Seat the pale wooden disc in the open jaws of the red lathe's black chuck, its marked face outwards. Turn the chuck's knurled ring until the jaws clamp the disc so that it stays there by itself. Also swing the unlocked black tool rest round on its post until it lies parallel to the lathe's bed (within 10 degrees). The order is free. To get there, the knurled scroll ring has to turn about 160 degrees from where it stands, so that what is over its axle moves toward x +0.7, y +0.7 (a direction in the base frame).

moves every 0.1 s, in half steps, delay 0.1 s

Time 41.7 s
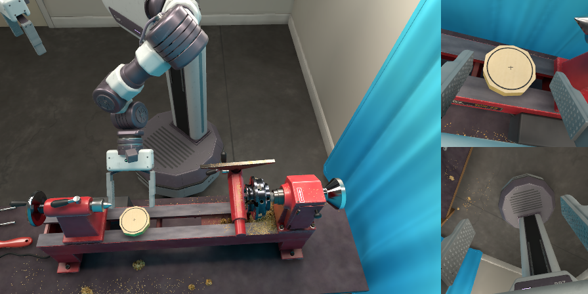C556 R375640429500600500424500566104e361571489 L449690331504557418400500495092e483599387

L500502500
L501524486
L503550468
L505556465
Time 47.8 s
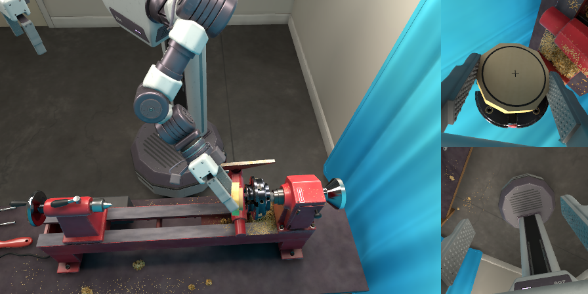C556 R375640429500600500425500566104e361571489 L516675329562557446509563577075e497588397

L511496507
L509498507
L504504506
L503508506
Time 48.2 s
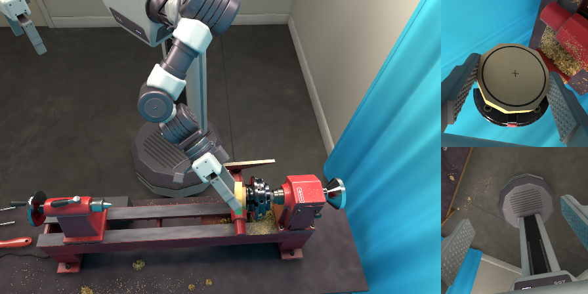C556 R375640429500600500425500566104e361571489 L518675330562557446509563577075e498588398

L501504506498496502500
L501500506499494506500
L501500506501492510500
L501500506501490512500
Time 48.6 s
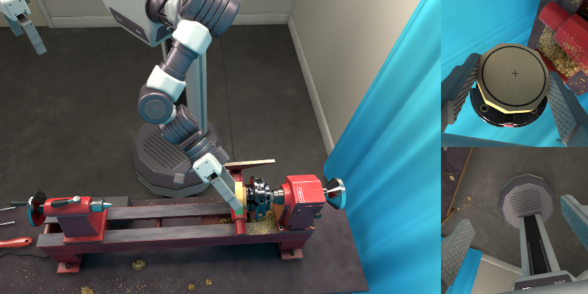C556 R375640429500600500425500566104e361571489 L518675330562558447504564576075e499588398

L498500504501490510500
L498500504501490508500
L498500504501492506500
L500500504501494506500
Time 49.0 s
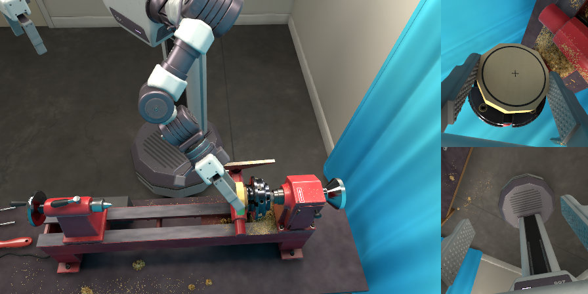C556 R375640429500600500425500566104e361571489 L518675330562561451496564576075e499588398

L502500504500498504500
L504498506498502504500
L506498505
L508498503500498502500
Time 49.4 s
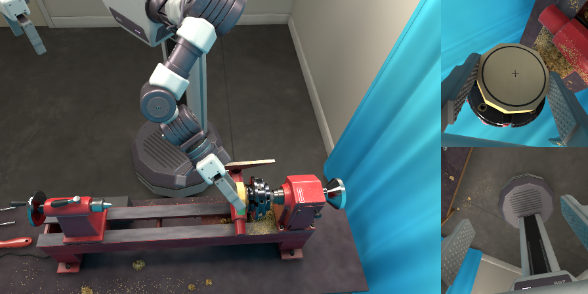C556 R375640429500600500425500566104e361571489 L519675330561562450495565576075e502588399

L506498503502496498500
L504498504502500496500
L504498504500502498500
hold
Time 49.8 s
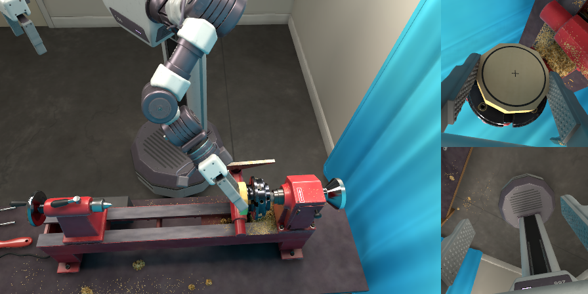C556 R375640429500600500425500566104e361571489 L520675330562562451495564576075e501588399

L504498504500500502500
hold
hold
L504498502500500500513
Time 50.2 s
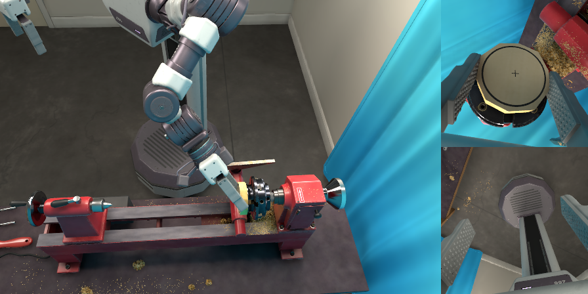C556 R375640429500600500425500566104e361571489 L520675330561563451495564576075e502588399

hold
hold
hold
L495494506
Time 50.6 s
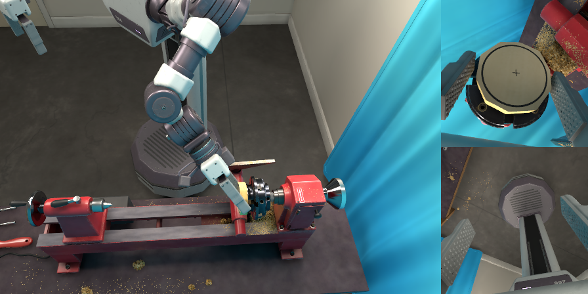C556 R375640429500600500424500566104e361571489 L521675330561563452494564576088e502588399

L479478518
L466464529498498500500
L467458535497494506500
L473462534493490517500
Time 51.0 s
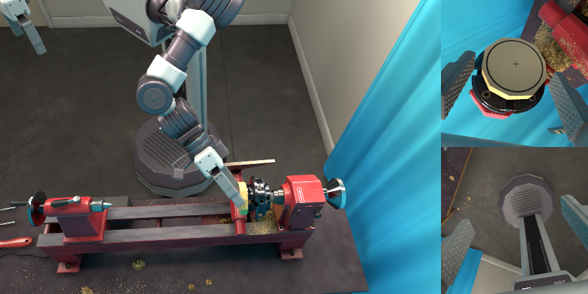C556 R374640429500600500425500566104e361571489 L515669335560564452491565575088e500584402

L485468531487482531500
L492474529481474542500
L498476526480468548500e552482546
L500476526480466548500e552484548
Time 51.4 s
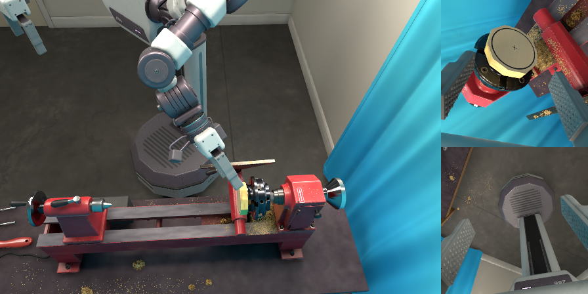C556 R375640429500600500425500566104e361571489 L513665340550573453463567564088e510580410

L500476524478466550500e567498551
L502480522476468550500
L509486515478468550500
L517490511478466550500
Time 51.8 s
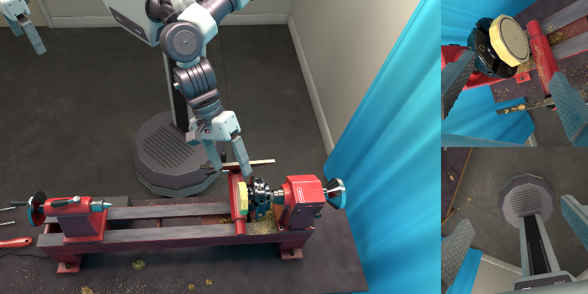C556 R375640429500600500425500566104e361571489 L514661344533580451427555541088e526581422

L523494506478466550500
L526496504476466552500
L530496501476468550500
L530496499478468548500
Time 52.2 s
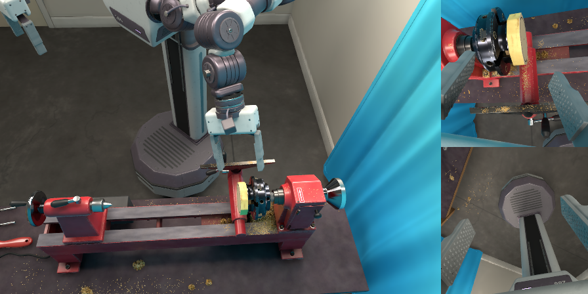C556 R375640429500600500425500566104e361571489 L519660344516581444405527513088e543593432

L528502496480472544500
L525508490483476538500
L518522480490484525500
L512532471495492512500
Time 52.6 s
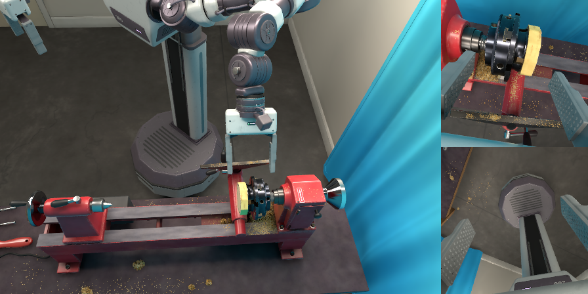C556 R375640429500600500425500566104e361571489 L525663341505577436400501494088e551603439

L505536469
L504530476
L503518488
L502506498498500498470
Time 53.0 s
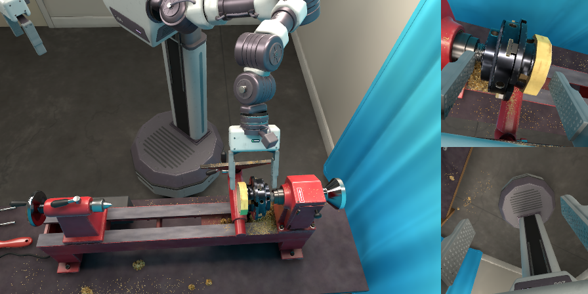C556 R375640429500600500425500566104e361571489 L526669335504577436400500493088e551607435

L500500502
L498498500500500500500
L500500500
hold
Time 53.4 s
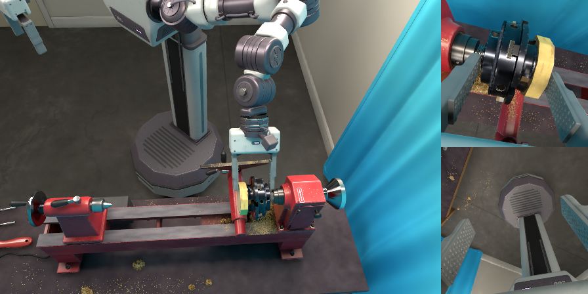C556 R375640429500600500425500566104e361571489 L526670335504577436400500493070e551607434

L500498502500504496500
L500496500499508492500
L500496498501514488500
L500494498501516486500
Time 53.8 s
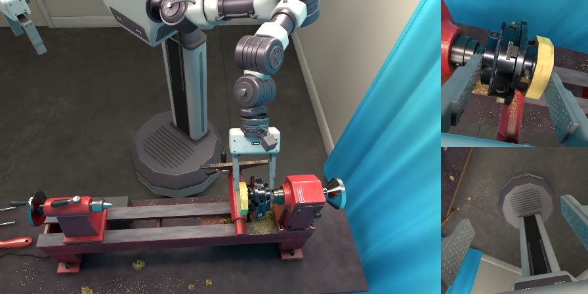C556 R375640429500600500425500566104e361571489 L526670335504577436400502496071e551607434

L500494496499516486500
L500492496497516484500
L499492494497516484500
L499490494497516486500
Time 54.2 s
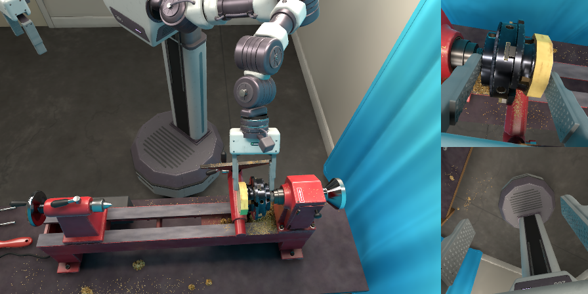C556 R375640429500600500425500566104e361571489 L526670335505578437400507501073e550606433

hold
hold
hold
L500492496496508494516
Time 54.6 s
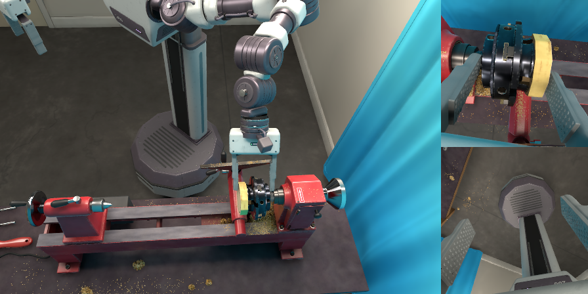C556 R375640429500600500425500566104e361571489 L526669335505578437401510505074e550606433

hold
L498494496
hold
hold
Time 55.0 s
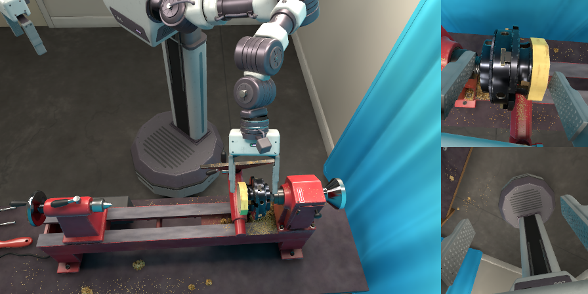C556 R375640429500600500425500566104e361571489 L525669333504577436401512507090e550606433

hold
L501490508
L500476520
L497462534500498500500
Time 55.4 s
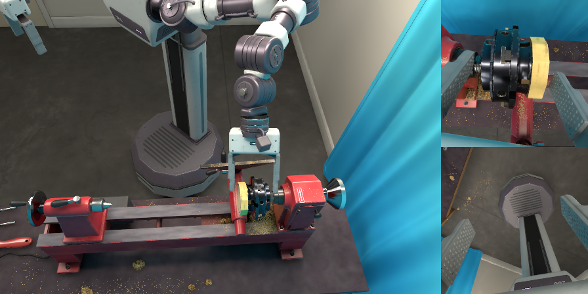C556 R375640429500600500425500566104e361571489 L525667335504577436401512508090e551605435

L492448547500496502500
L489442555499494506500
L485434563499490508500
L487442557501490508500
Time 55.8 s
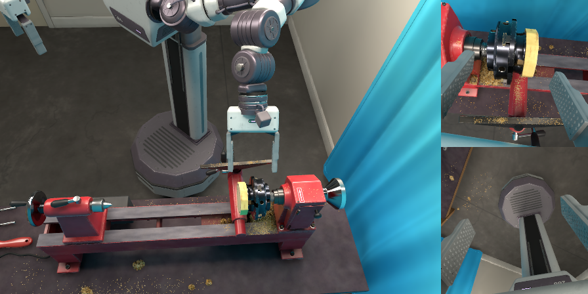C556 R375640429500600500425500566104e361571489 L523656345505576435400509503090e551599444

L493464535501494506500
hold
hold
L500500500
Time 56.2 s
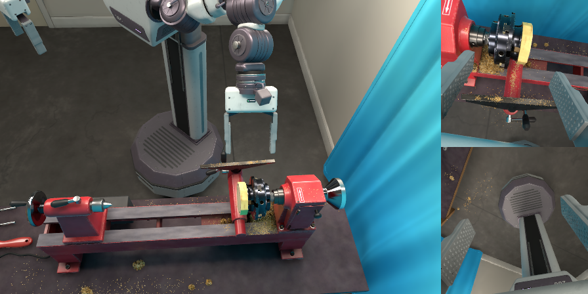C556 R375640429500600500425500566104e361571489 L523652349504576436400506500090e550596447

hold
hold
hold
L498496504
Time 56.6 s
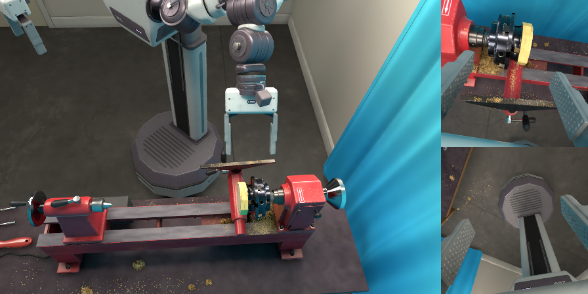C556 R375640429500600500425500566104e361571489 L522651349504576436400506500090e550596447

L498496504
hold
hold
hold
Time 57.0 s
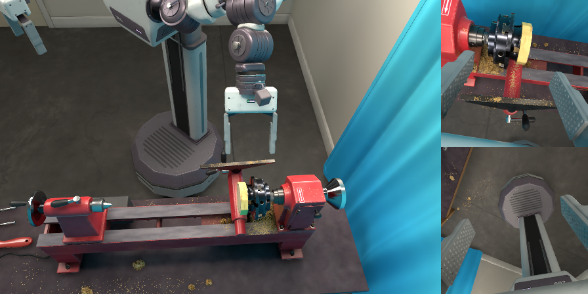C556 R375640429500600500425500566104e361571489 L522651349504576436400506500090e550596447

hold
hold
hold
hold
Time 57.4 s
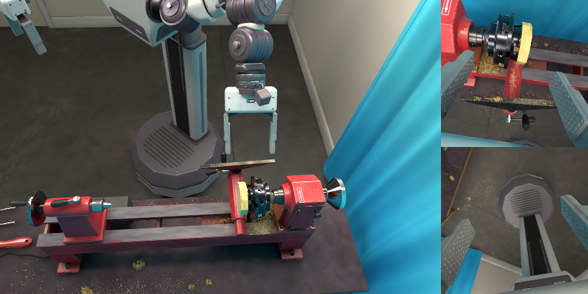C556 R375640429500600500425500566104e361571489 L522651350504576436400506500090e550596447

hold
hold
hold
hold
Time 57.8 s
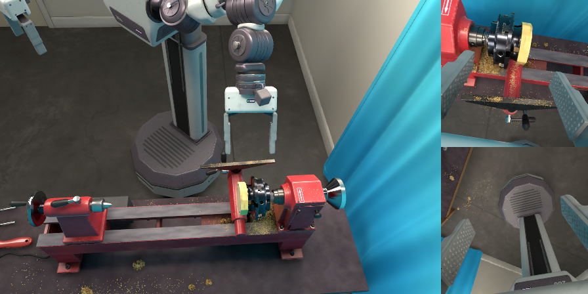C556 R375640429500600500425500566104e361571489 L522651350504576436400506500090e550596447

done
